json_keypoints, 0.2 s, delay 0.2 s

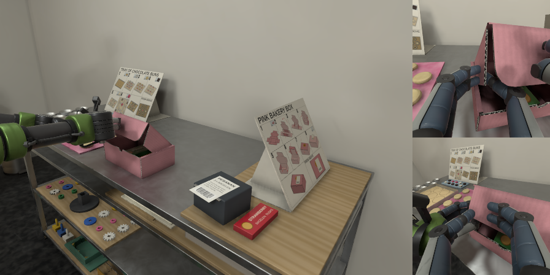R 528 72 170, 69 67 -28, 70 -71 0, 21, tips 0 -20 146, 12 19 147, -12 17 146. L 567 137 115, 98 -3 -18, -4 -100 -2, 0, tips 0 7 144, 12 -8 146, -12 -8 146. Base. Camera 190 -832 463, 62 70 -35, 76 -65 2
{"right": {"points": [446.1, -8.2, 203.3, 514.2, 86.9, 169.7, 542.6, 58.0, 169.7], "thumb": [0.0, -19.8, 145.7], "index": [11.5, 19.0, 146.7], "middle": [-11.5, 16.7, 146.0]}, "left": {"points": [448.9, 140.5, 136.4, 566.5, 126.7, 114.5, 567.3, 146.7, 115.0], "thumb": [0.0, 6.7, 144.3], "index": [11.5, -8.1, 145.6], "middle": [-11.5, -7.6, 146.0]}, "base": [0.0, 0.0, 0.000]}

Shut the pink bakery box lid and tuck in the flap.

{"right": {"points": [438.5, 1.7, 262.4, 501.0, 89.1, 204.7, 530.1, 57.6, 204.6], "thumb": [0.0, -20.0, 145.8], "index": [11.5, 18.5, 147.1], "middle": [-11.5, 22.0, 148.2]}, "left": {"points": [448.2, 140.5, 136.8, 565.7, 126.4, 114.9, 566.5, 146.4, 115.4], "thumb": [0.0, -13.8, 132.8], "index": [11.5, 9.9, 136.8], "middle": [-11.5, 11.9, 136.0]}, "base": [0.1, -0.2, 0.000]}
